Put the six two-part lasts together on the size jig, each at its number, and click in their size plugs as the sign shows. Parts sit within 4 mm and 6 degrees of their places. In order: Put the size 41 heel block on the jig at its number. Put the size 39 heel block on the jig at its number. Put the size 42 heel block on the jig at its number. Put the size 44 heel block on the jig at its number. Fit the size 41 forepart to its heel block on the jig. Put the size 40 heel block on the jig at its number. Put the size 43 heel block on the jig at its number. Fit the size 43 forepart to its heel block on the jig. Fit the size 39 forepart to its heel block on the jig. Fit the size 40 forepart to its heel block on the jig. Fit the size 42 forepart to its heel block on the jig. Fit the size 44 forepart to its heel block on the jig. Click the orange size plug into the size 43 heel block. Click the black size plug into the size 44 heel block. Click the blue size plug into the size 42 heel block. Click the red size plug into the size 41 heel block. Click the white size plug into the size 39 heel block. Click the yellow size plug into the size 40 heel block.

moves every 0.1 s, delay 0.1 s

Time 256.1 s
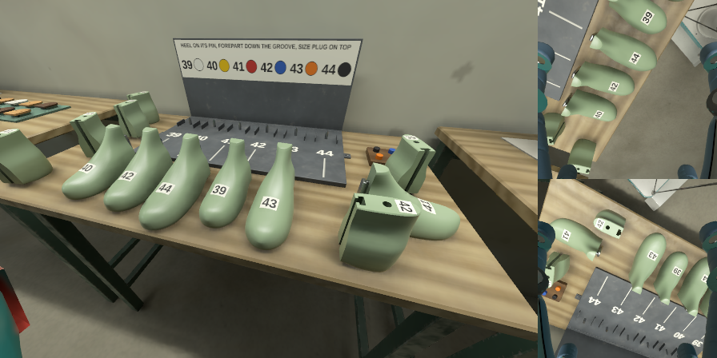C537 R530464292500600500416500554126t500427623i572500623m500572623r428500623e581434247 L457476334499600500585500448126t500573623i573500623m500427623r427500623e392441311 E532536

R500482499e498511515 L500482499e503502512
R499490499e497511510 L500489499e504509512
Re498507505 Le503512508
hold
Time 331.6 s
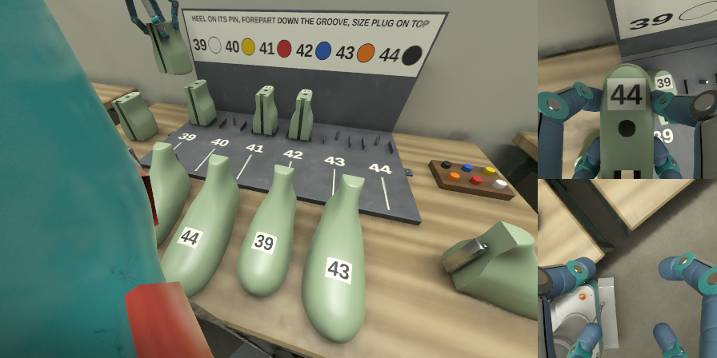C544 R614527213526595518486522404065t500460623i539500623m500539623r461500623e608455135 L441519401515594532593475528042t500527622i528500622m500472623r472500623e397444326 E551543

L552496483500498499500
L553497483500498499500
L553497484500497499500
L553498484
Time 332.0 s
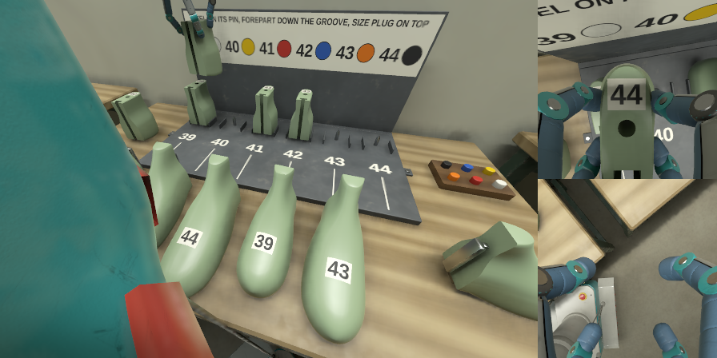C544 R614527213526595518486522404065t500460623i539500623m500539623r461500623e608455135 L467518394514593533591475532042t500527622i528500622m500472623r472500623e403447333 E551543

L553498483500498500500
L553498483500498500500
L553497483500498500500e533512524
L553498483500498500500
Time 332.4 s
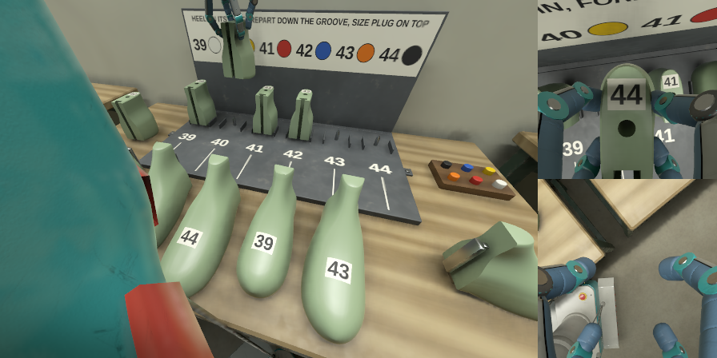C544 R614527213526595518486522404065t500460623i539500623m500539623r461500623e608455135 L488518387513593533591475534042t500527622i528500622m500472623r472500623e415453343 E551543

L553497484500498500500
L551498484500498500500
L552498483500498500500
L552497483500498500500
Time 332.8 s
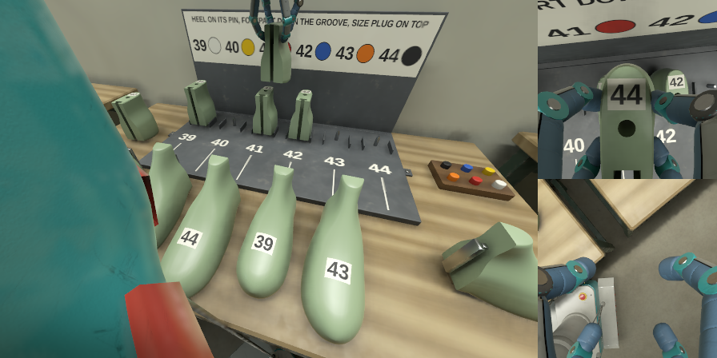C544 R614527213526595518486522404065t500460623i539500623m500539623r461500623e608455135 L511519381512594533590476537042t500527622i528500622m500472623r472500623e434459352 E551543

L552497483500498499500e550507508
L552497483500498499500
L551497484501498500500
L553498483501498500500
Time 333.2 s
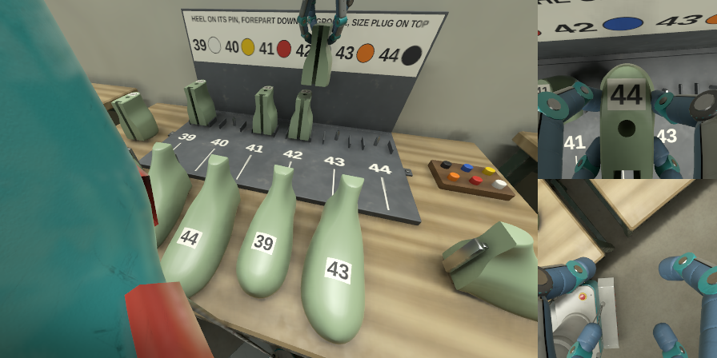C544 R614527213526595518486522404065t500460623i539500623m500539623r461500623e608455135 L535518374511593534588475540042t500527622i528500622m500472623r472500623e457463354 E551543

L552499483
L551501484500498500500
L550506484
L547516485501498499500
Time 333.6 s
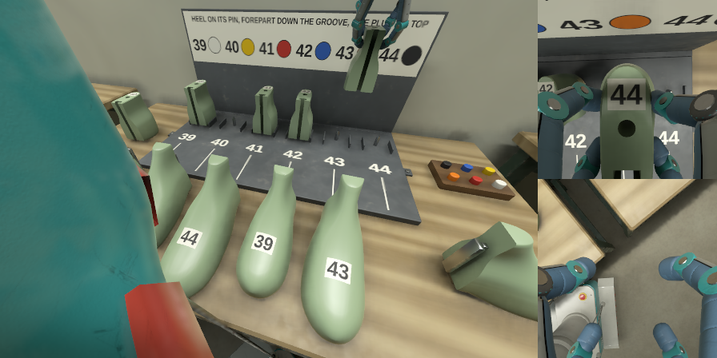C544 R614527213526595518486522404065t500460623i539500623m500539623r461500623e608455135 L561522367509594534587476543042t500527622i528500622m500472623r472500623e481466349 E551543

L541526486
L530537490500499500500
L520543493
L510539496
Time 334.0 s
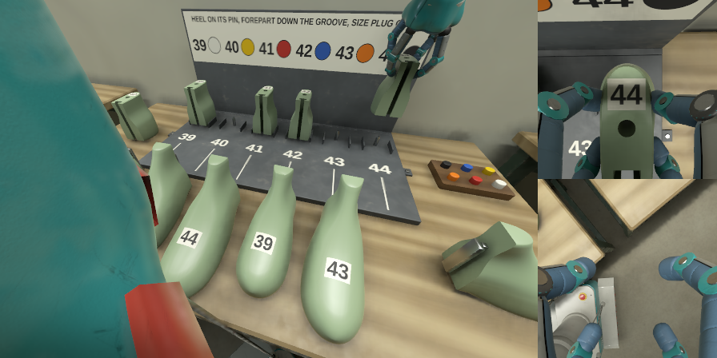C544 R614527213526595518486522404065t500460623i539500623m500539623r461500623e608455135 L573537363508594534586476544042t500527622i528500622m500472623r472500623e497476340 E551543

L502529499501500499500
L499514500
L498503499
hold
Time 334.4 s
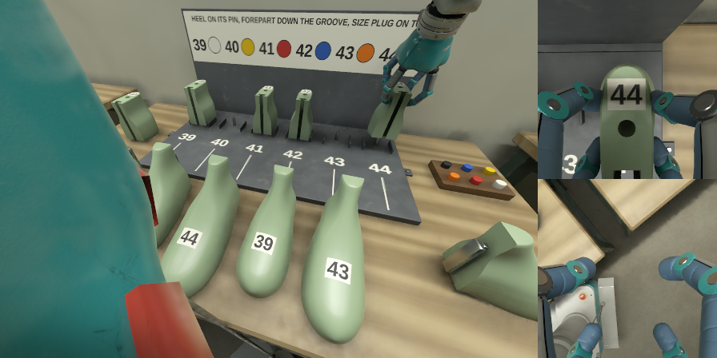C544 R614527213526595518486522404065t500460623i539500623m500539623r461500623e608455135 L574545363509593535586475544042t500527622i528500622m500472623r472500623e498481339 E551543

L499497499
hold
L499499499499500500500
L499501499499499501500
L499502499
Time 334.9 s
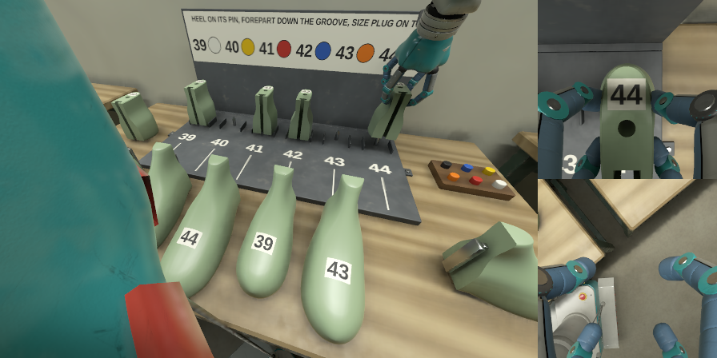C544 R614527213526595518486522404065t500460623i539500623m500539623r461500623e608455135 L573546363509594534586476545042t500527622i528500622m500472623r472500623e498481338 E551543

L499502499
L499503499
L499503499
L499502499
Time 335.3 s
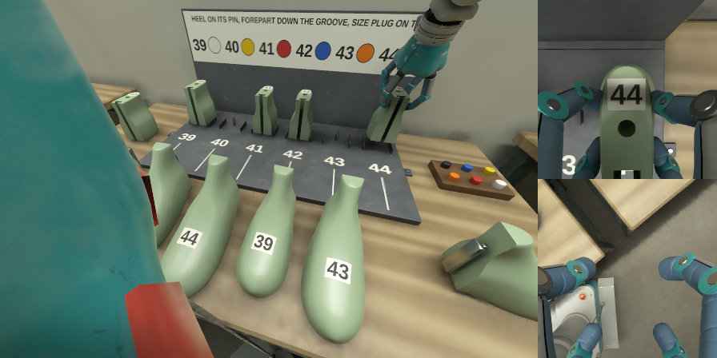C544 R614527213526595518486522404065t500460623i539500623m500539623r461500623e608455135 L573548363508594534586476545042t500527622i528500622m500472623r472500623e499482338 E551543

L499502499
L499502499
L499502499
L499502499
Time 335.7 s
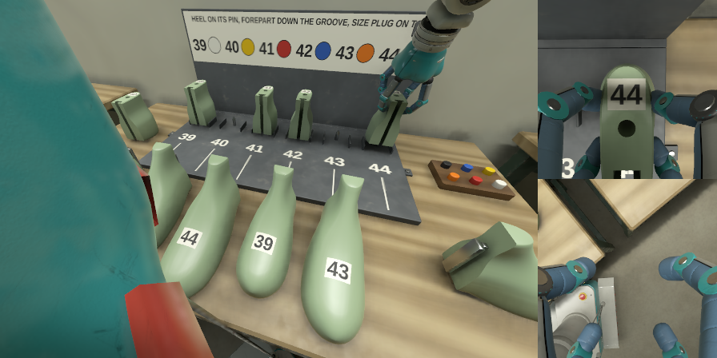C544 R614527213526595518486522404065t500460623i539500623m500539623r461500623e608455135 L573550363508594534586477545042t500527622i528500622m500472623r472500623e499484337 E551543

L499502499
L499502499
L499502499
L499502499t500473485i461499475r539499474
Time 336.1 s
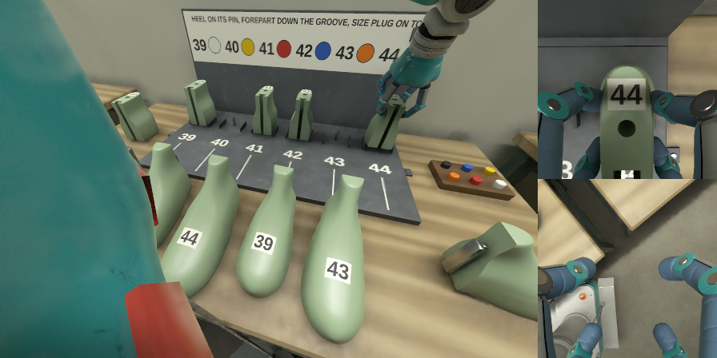C544 R614527213526595518486522404065t500460623i539500623m500539623r461500623e608455135 L573552363508594534586477545042t500527622i528500622m500472623r472500623e499485337 E551543

L499502500
hold
L499498499i461499475r539499474
Li461499475r539499474
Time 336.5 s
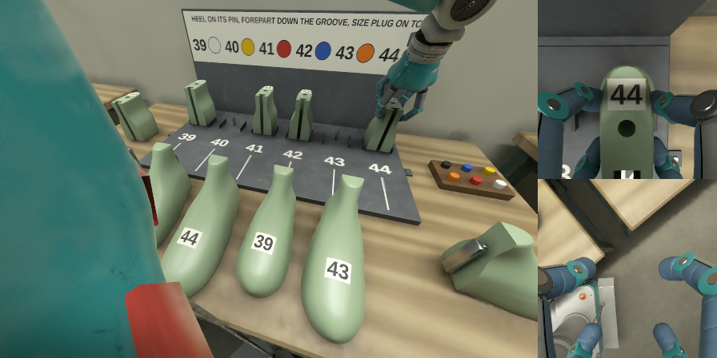C544 R614527213526595518486522404065t500460623i539500623m500539623r461500623e608455135 L573554363508594534586476545042t500527622i528500622m500472623r472500623e499486337 E551543

Li461499475r539499474
L500498499t500479490i469499483m501532482r532499482
Lt500492497i488500496m500512496r512500496
L499498499t500501500i501500500m500499500r499500500
Lt500502500i502500500m500498500r498500500
Lt500503500i502500500m500498500r497500500
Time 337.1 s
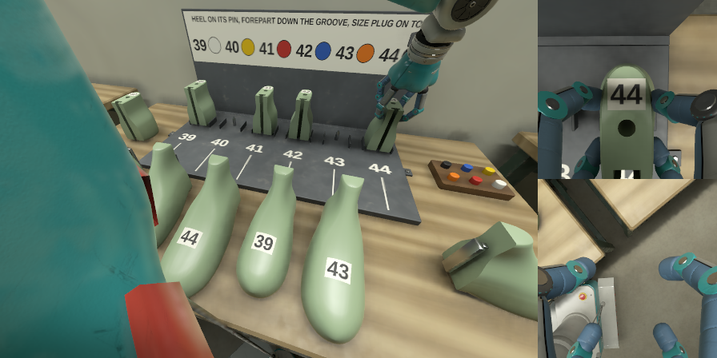C544 R614527213526595518486522404065t500460623i539500623m500539623r461500623e608455135 L573554363508594534586476545049t500531623i531500623m500468623r469500623e500486337 E551543

Lt500503500i503500500m500497500r497500500
Lt500510500i509500500m500491500r491500500
Lt500510500i509500500m500490500r490500500
Lt500506500i506500500m500494500r493500500
Lr498500500
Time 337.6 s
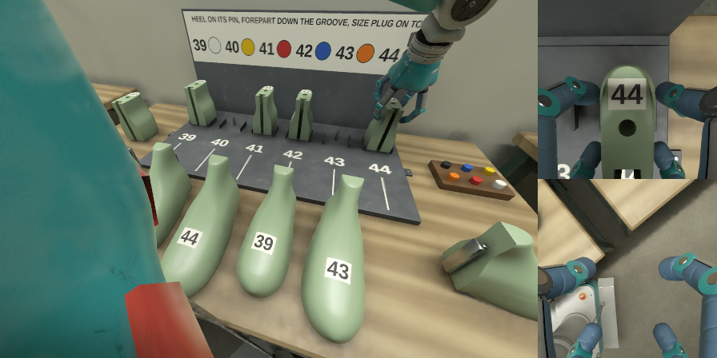C544 R614527213526595518486522404065t500460623i539500623m500539623r461500623e608455135 L573554363508594534586476545067t500540623i539500623m500460623r460500623e499486337 E551543

L499497499
L499487499
L500475496500498500500
L500467485499492500500
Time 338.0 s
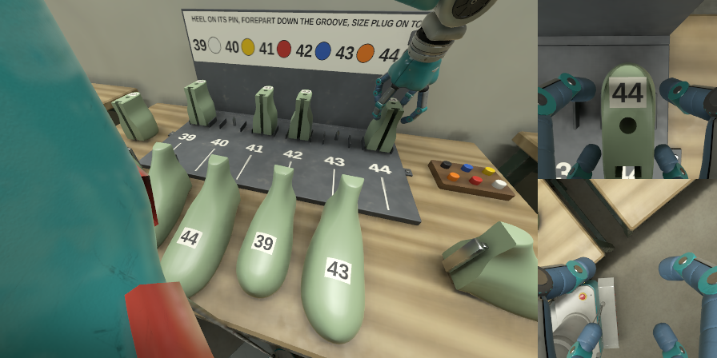C544 R614527213526595518486522404065t500460623i539500623m500539623r461500623e608455135 L573549362507594534585476546066t500540623i539500623m500460623r460500623e499483338 E551543

L500465471498485500500m500501500
L501475459497478500500t500495500i492500499m500508499r508500499
L502487451496474500500t500498500i499500500m500502500r501500500
L501495449496472500500t500493499i489500498m500511498r511500498
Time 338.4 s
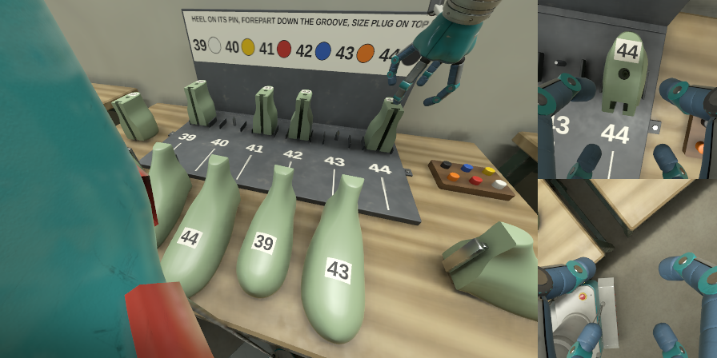C544 R614527213526595518486522404065t500460623i539500623m500539623r461500623e608455135 L574539346498595531567478571060t500537623i536500623m500464623r464500623e504478335 E551543

L501496449496471500500t500501500i503500500m500497500r498500500
L501496447496471499500t500502501i503500501
L501496448496472498500
L501496449496472498500
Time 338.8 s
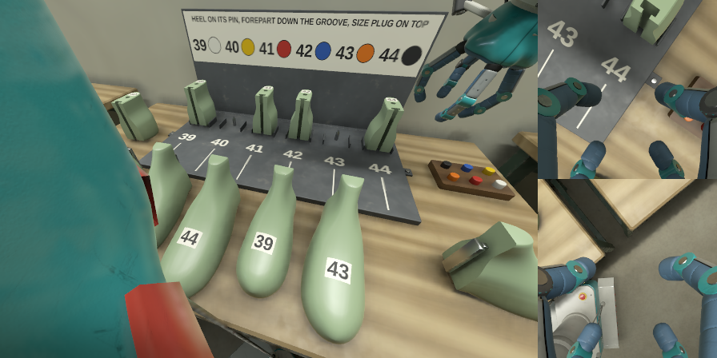C544 R614527213526595518486522404065t500460623i539500623m500539623r461500623e608455135 L575538323488597522531482593062t500538623i537500623m500463623r463500623e511479327 E551543

L500496449497471498500i501500500
L500496449498471498500
L500496448497472497500
L501497448497472497500
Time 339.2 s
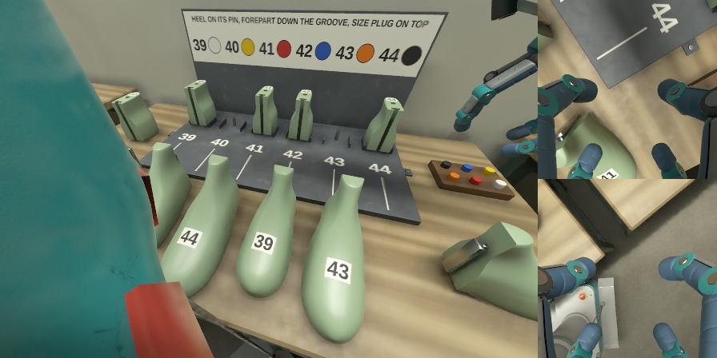C544 R614527213526595518486522404065t500460623i539500623m500539623r461500623e608455135 L575536303484598514493485599064t500539623i538500623m500461623r462500623e516482319 E551543

L500501450498472497500
L500512456499475497500
L500524464499480497500
L500528479499488498500
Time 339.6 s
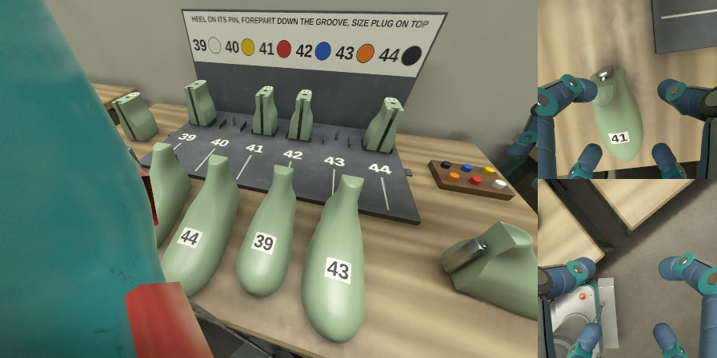C544 R614527213526595518486522404065t500460623i539500623m500539623r461500623e608455135 L576542281486599505452489587064t500539623i538500623m500461623r462500623e520487312 E551543

L500525492499495499500
L500515498
L499504500500500500500
hold
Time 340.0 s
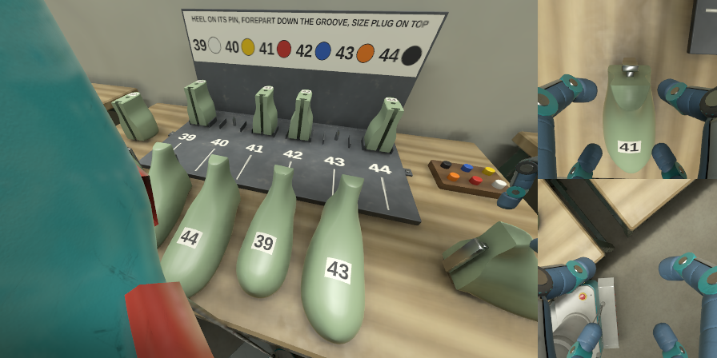C544 R614527213526595518486522404065t500460623i539500623m500539623r461500623e608455135 L576549278486599504448490585064t500539623i538500623m500461623r462500623e520491310 E551543

L499498500
L500499500
L501505501
L502512501t500495500i496500500m500504501r504500501
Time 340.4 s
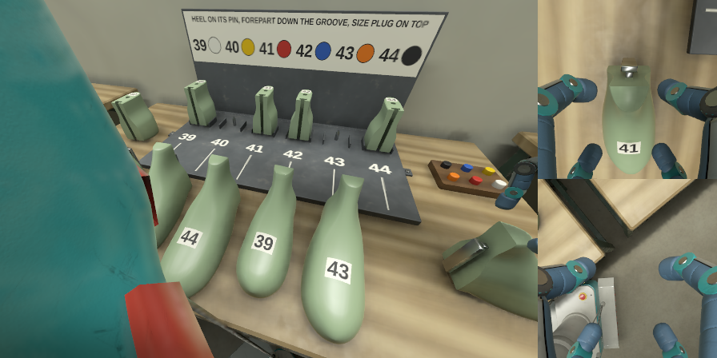C544 R614527213526595518486522404065t500460623i539500623m500539623r461500623e608455135 L576551279486599504449490585064t500539623i538500623m500461623r462500623e520491310 E551543

L501518500500501500500t500487500i488500500m500512501r511500501
L500521500i488500500m500512500r512500500
L499519500t500487500i488500500m500513500r513500500
L499513500t500498499i498500499r507500499
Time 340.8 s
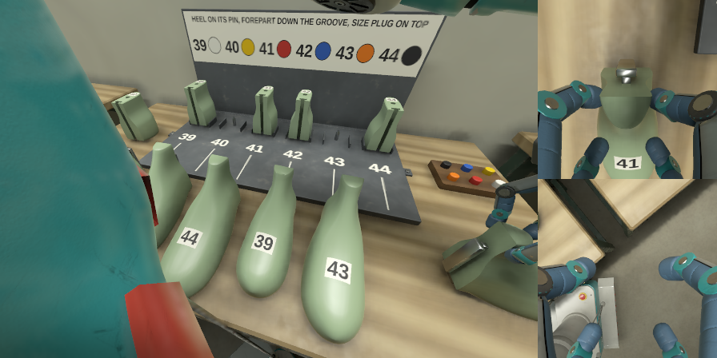C544 R614527213526595518486522404065t500460623i539500623m500539623r461500623e608455135 L577559279486599504449489586042t500528624i530500624m500473623r473500623e520495307 E551543

L499507500t500488494i482500492m500516493r515500493
Lt500477488i466500482m500528483r528500483
L499502500t500475487i466500481m500530481r529500481
Li466500481r527500484
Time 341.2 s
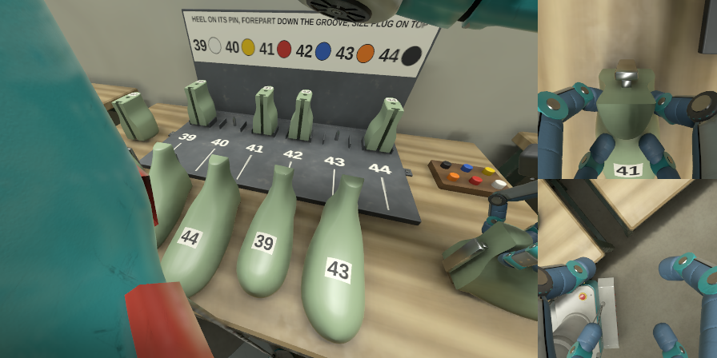C544 R614527213526595518486522404065t500460623i539500623m500539623r461500623e608455135 L577560279487599504449490586035t500526623i528500622m500478621r479500621e519496307 E551543

Lt500475486i466500480r527500484
Lt500474486i465500479m500528483r528500483
Lt500474485i464500478m500529482r529500482
Lt500473485i463500477m500530481
Lt500472484i462500476m500531480r530500480
Lt500472483i461500474m500532479r531500479
L499500500
L499488501501500501500
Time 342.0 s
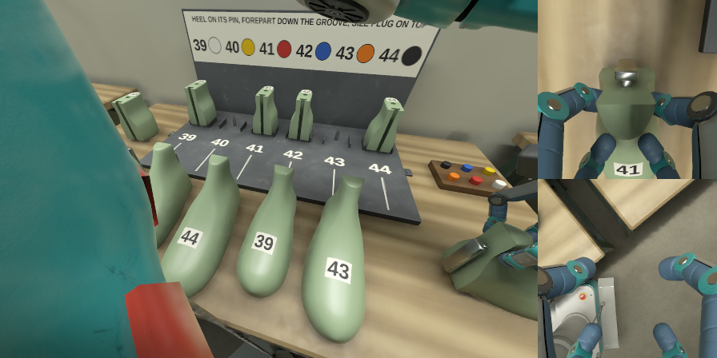C544 R614527213526595518486522404065t500460623i539500623m500539623r461500623e608455135 L577560279487599503449491586034t500526622i528500622m500478621r479500621e519496308 E551543

L498474503501501500500
L495461510500504499500t500472483i460500474m501533478r532501478
L490456519500508500500
L486461530500512500500
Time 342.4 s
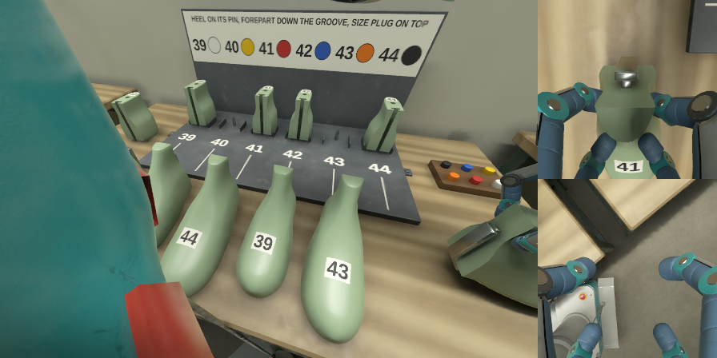C544 R614527213526595518486522404065t500460623i539500623m500539623r461500623e608455135 L575549282487599504453490588033t500525622i528500622m500478622r479500621e517489315 E551543

L482469538499515499500
L478478542499517499500
L476485542500518499500
L475487541500518499500
